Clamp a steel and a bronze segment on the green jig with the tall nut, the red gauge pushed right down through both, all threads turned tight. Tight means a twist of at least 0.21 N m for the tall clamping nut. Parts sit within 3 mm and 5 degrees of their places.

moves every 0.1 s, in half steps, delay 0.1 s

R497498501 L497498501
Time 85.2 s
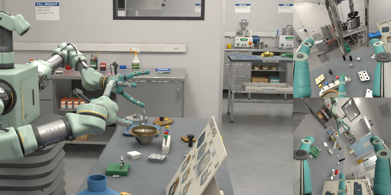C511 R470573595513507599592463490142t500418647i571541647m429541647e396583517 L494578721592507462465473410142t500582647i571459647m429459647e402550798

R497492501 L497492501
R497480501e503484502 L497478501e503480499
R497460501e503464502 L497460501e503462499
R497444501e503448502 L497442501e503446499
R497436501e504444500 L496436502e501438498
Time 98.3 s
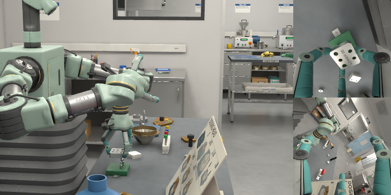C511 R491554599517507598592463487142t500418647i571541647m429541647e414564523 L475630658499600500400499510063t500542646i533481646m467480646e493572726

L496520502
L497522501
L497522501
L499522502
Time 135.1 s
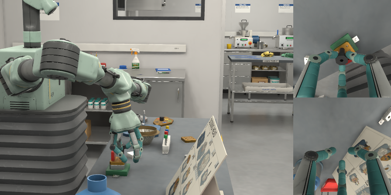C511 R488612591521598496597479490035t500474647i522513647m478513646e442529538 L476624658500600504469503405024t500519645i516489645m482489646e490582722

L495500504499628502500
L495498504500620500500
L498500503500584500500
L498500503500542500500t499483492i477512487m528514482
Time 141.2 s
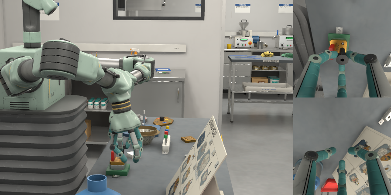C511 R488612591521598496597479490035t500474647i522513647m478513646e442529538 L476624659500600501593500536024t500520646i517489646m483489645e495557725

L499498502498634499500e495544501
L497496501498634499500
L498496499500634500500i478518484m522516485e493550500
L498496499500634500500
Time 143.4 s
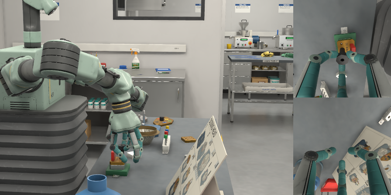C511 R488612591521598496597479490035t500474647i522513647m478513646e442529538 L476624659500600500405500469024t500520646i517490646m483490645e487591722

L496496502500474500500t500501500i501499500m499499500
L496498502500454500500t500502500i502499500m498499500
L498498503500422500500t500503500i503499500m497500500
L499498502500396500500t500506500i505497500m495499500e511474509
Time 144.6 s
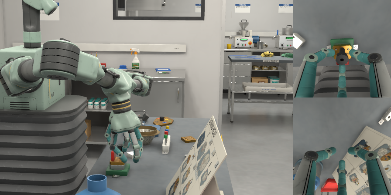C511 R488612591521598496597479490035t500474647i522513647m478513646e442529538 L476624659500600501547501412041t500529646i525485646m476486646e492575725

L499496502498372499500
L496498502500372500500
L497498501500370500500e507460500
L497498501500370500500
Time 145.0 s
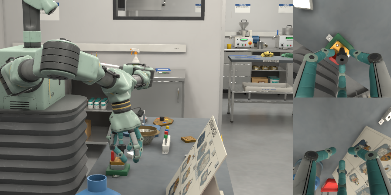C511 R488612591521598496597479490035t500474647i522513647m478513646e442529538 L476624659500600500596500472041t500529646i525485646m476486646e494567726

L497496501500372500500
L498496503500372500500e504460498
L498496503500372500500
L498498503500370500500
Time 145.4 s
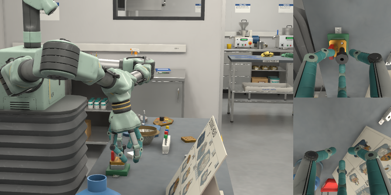C511 R488612591521598496597479490035t500474647i522513647m478513646e442529538 L476624658500600500587500550041t500529646i525485646m476486646e495559725

L499496502500372500500e502462497
L499496502500372500500
L499498502500372500500
L499498502500370500500e500464493
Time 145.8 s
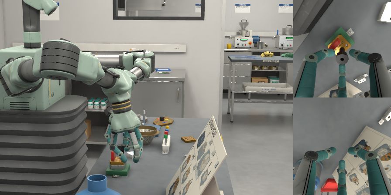C511 R488612591521598496597479490035t500474647i522513647m478513646e442529538 L476624659500600501524499597041t500529646i525485646m476486646e495551724

L496498502498370499500
L496496502498372499500
L496498502500372500500e498470492
L499498502500378500500t500496500i497502500m503501500
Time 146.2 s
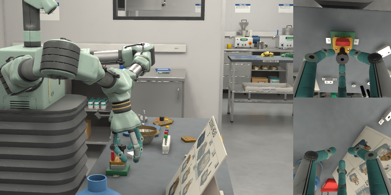C511 R488612591521598496597479489035t500474647i522513647m478513646e442529538 L476624659500600500447500585041t500529646i525485646m476486646e495544723

L499496502500410500500i496503500m503502500
L499496502500448500500t500496500m503502500
Lt500496500i496502500m503502500
L496498502500498500500t500496500i496502500m503502500
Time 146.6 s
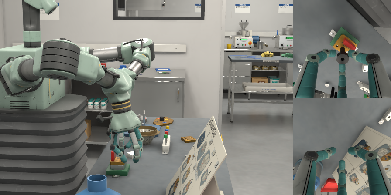C511 R488612591521598496597479490035t500474647i522513647m478513646e442529538 L476624658500600501412500547033t500524646i521488646m479488646e495539721

L498498503498508499500t500496500i496502500m503502500
L498498503498522499500t500501500i496503500m504502500
L498498503500558500500t500496499i495503498m504502499
L498498503500596500500t500488495i485509492m514507493
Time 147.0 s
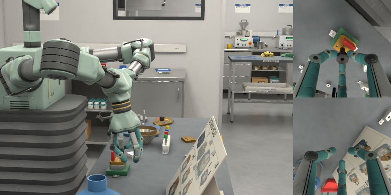C511 R488612591521598496597479490035t500474647i522513647m478513646e442529538 L476623658500600500416500554028t500523647i519489647m481490647e495539721

L496498502500624500500t500480491i477514486m521512487e504546514
L499498502500632500500t500485493i482513489m517510490
L499498502500634500500t500483492i481514488m519511489
L499498502500634500500t500481491i479516486m521512487
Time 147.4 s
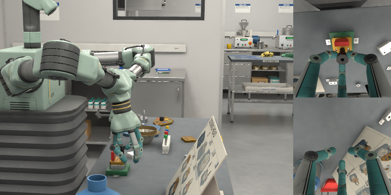C511 R488612591520598496597479490035t500474647i522513647m478513646e442530538 L476624658500600500474500597025t500521646i517489646m483490646e495546723

L499498502500634500500t500479489i476517483m524513485e501544510
L499498502498634499500m523514485
L499498502498634499500
L499496502498634499500e498546508
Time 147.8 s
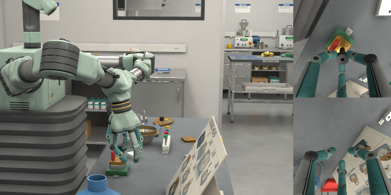C511 R488612591521598496597479490035t500474647i522513647m478513646e442529538 L476624659500600500554500584024t500520646i517489646m483490645e495553725

L499496502500634500500
L499498502500632500500
L499498502500634500500e495546501
L499496502498634499500
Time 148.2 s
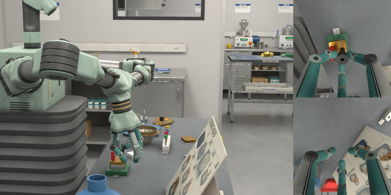C511 R488612591521598496597479490035t500474647i522513647m478513646e442530538 L476624659499600500599500516024t500520646i517489646m483490645e495560726

L499496502498634499500i477518483e492550502
L499498502498634499500
L498498499500634500500e490552497
L498498499500634500500
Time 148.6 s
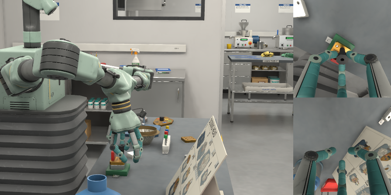C511 R488612591521598496597479490035t500474647i522513647m478513646e442529538 L476624659500600500578500438024t500520646i517489646m483490645e494569726

L498496499500634500500
L497496501498634499500e486550496
L497496501498634499500
L497498501498634499500
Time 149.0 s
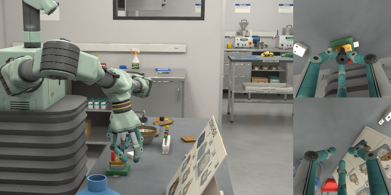C511 R488612591521598496597479490035t500474647i522513647m478513646e442529538 L476624659500600500506500400024t500520646i517489646m483490645e492577725

L497498501500634500500e485548491
L497496501500634500500
L497496501500634500500t500480490i477519484
L497496501500626500500e482544487
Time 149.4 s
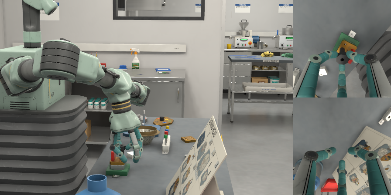C511 R488612591521598496597479490035t500474647i522513647m478513646e442529538 L476624659500600500430500428024t500520646i517489646m483490645e489586724

L497498501500586500500
L497498501500542500500
hold
Li477519483m522515485
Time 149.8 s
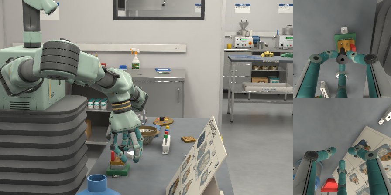C511 R488612591521598496597479490035t500474647i522513647m478513646e442529538 L476624659500600500405500469024t500520646i517490646m483490645e487591722

hold
Lt500484493i482514489m517512490
L496496502500496500500t500495498i494505497m506504497
L496496502500490500500t500501500i500499500m500499500
L496498502500474500500t500502500i502499500m498499500
L497498501500454500500t500503500i502499500m497499500
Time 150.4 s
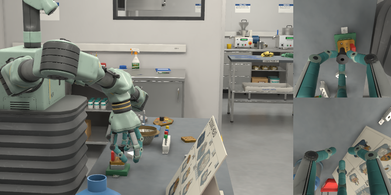C511 R488612591521598496597479490035t500474647i522513647m478513646e442529538 L476624659500600500405500467027t500522646i518489647m482489646e487591722

L498498503500422500500t500504500i503499500m497499500
L499496502500396500500t500505500i505497500m495498500e511472509
L498498503500378500500m495498500
L497498501500372500500m497499500
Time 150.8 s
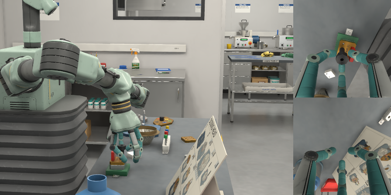C511 R488612591521598496597479489035t500474647i522513647m478513646e442529538 L476624659500600500427500432035t500526646i522487647m478487646e489587724

L498498503500372500500t500501500e514460508
L499496502500372500500i501500500
L498496503500372500500e510464506
L499496502500370500500
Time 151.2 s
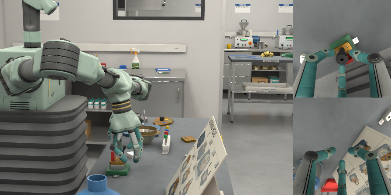C511 R488612591521598496597479490035t500474647i522513647m478513646e442529538 L476624658500600500498500400041t500528646i525485647m475486646e491579725

L498498503500370500500
L499498502500372500500e510458503
L497498501500372500500
L497496501500372500500
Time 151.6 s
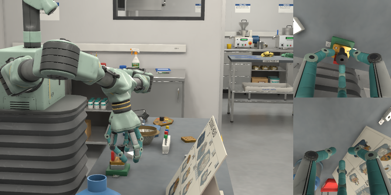C511 R488612591521598496597479490035t500474647i522513647m478513646e442529538 L476624659500600500571500430041t500528646i525486647m475486646e493571726

L497496501500372500500e506462501
L498496503500372500500
L498498503500372500500
L498498503500370500500e504460498
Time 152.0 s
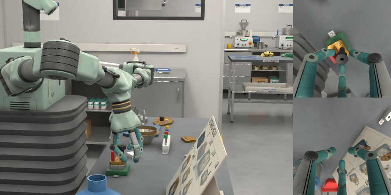C511 R488612591521598496597479490035t500474647i522513647m478513646e442529538 L476624658500600500600500502041t500528646i525486647m475486646e495563726

L497498501500372500500
L497498501500372500500
L499496502500372500500e501464494
L499496502500370500500
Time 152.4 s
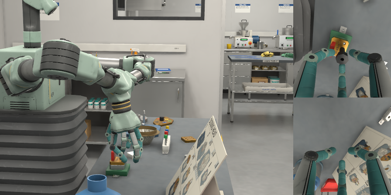C511 R488612591521598496597479490035t500474647i522513647m478513646e442529538 L476624658500600500568500573041t500528646i525486647m475486646e495555725

L498498503500370500500
L498498503500372500500e500462493
L498498503500372500500
L497496501500372500500e499468490
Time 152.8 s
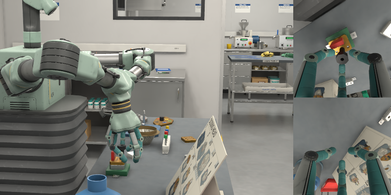C511 R488612591521598496597479490035t500474647i522513647m478513646e442529538 L476624659500600500494500600041t500528646i525486647m475486646e495548724

L497498501500370500500
L499498502500378500500t500496500i496502500m503502500
L498498503500410500500t500495500
L498498503500448500500t500495500i496503500m503502500
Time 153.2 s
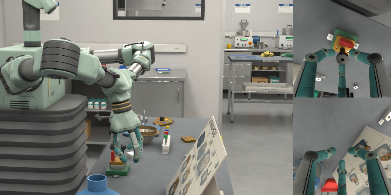C511 R488612591521598496597479489035t500474647i522513647m478513646e442529538 L476624658500600501424500566040t500527646i524486647m476486646e495541721

Lt500495500i496503500m503502500
L499496502498498499500t500495500i496503500m503502500
L497496501498508499500t500501500i495502500m503502501
L499498502500522500500t500501500i500500499m503502501
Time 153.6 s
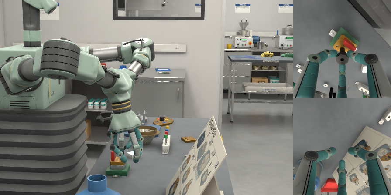C511 R488612591521598496597479490035t500474647i522513647m478513646e442529538 L476624659500600500412500547029t500522647i520489647m480488646e495539721

L498498503500558500500i500500499m504502500e502528508
L498498503500596500500t500496499i494504498m505502498
L496498502500624500500t500489496i486508494m511506494
L497498501500632500500t500485494i482511491m517508491
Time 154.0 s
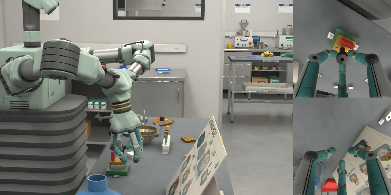C511 R488612591521598496597479490035t500474647i522513647m478513646e442529538 L476624659500600500430500572028t500523647i519489646m481490647e495542722

L497498501500634500500t500484493i480512489m520509489e503544511
L499498502500634500500t500483491i479514487m522510487
L499496502500634500500t500481490i477516485m525510485e500552512
L499498502500634500500t500479489i475517482m527511483
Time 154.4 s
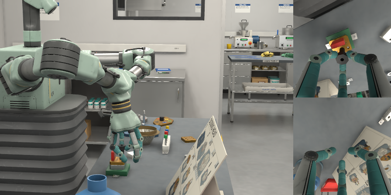C511 R488612591521598496597479490035t500474647i522513647m478513646e442529538 L476624659500600500505500600024t500521646i517489646m482492646e495549724

L497496501498634499500t500480490
L497496501498634499500i475518483
L499496502498634499500m526511484e496546507
L499496502500634500500
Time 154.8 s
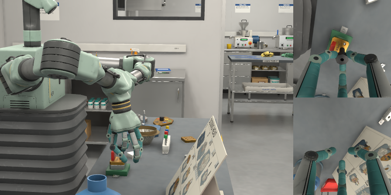C511 R488612591521598496597479490035t500474647i522513647m478513646e442529538 L476624659500600500578500563024t500520646i517489646m482492646e495557725

L499496502500634500500
L499496502500634500500e495544501
L499496502498632499500i475518482m527510484
L499496502498632499500
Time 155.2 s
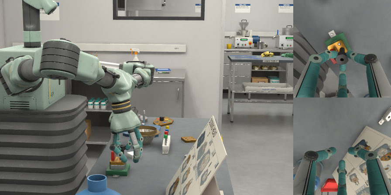C511 R488612591521598496597479490035t500474647i522513647m478513646e442529538 L476624659499600500599501485024t500520646i517489646m482492646e494565726

L499496502498634499500e489550498
L499496502498634499500
L499496502498634499500
L499496502500634500500e487548495
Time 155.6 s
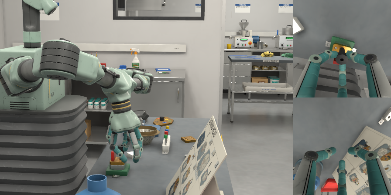C511 R488612591521598496597479490035t500474647i522513647m478513646e442529538 L476624658500600500555500417024t500520646i517489646m482491646e493574726

L499496502500634500500
L499496502500634500500
L499496502498634499500
L499496502498634499500i475519482m528509484e483548490
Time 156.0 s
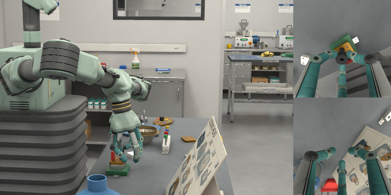C511 R488612591521598496597479490035t500474647i522513647m478513646e442529538 L476624659500600500475500403024t500520646i517489646m482491646e490582725

L499496502500634500500
L499496502500626500500e480546486
L500496500500586500500
L499496502500542500500
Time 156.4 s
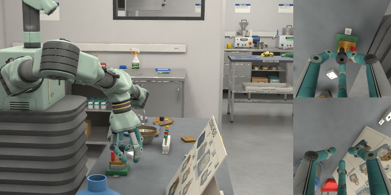C511 R488612591521598496597479490035t500474647i522513647m478513646e442529538 L476624659500600500412500453024t500520646i517490646m482491646e487590723

hold
hold
hold
L499496502500496500500t500490496i486510493m515505494
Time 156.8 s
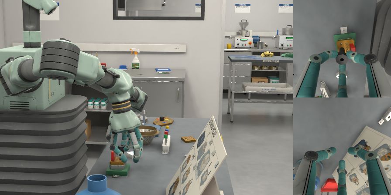C511 R488612591521598496597479490035t500474647i522513647m478513646e442529538 L476624659500600500405500470024t500520646i517490646m483491646e486592722

L499496502500490500500t500501500i499500500m501500500
L499496502500472500500t500501500i501499500m499499500
L497498501500452500500t500502500i502499500m498499500
L497498501500420500500t500502499i503498499m498498499
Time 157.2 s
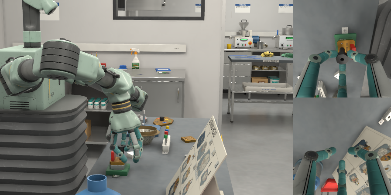C511 R488612591521598496597479490035t500474647i522513647m478513646e442529538 L476624659500600500408500461029t500523647i519489647m481490647e487591723

L497498501500394500500t500505499i506497499m495497499e513472510
L498498503500376500500t500505500i505497500m495496500
L496498502500372500500m496497500e514464508
L498496503500370500500
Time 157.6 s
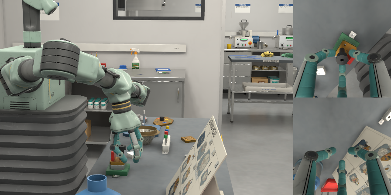C511 R488612591521598496597479489035t500474647i522513647m478513646e442529538 L476624658500600500451500413039t500528646i524486646m476486646e489586724

L497496501500370500500e512462507
L499498502500370500500
L496498502500370500500
L498498503500370500500e510458506
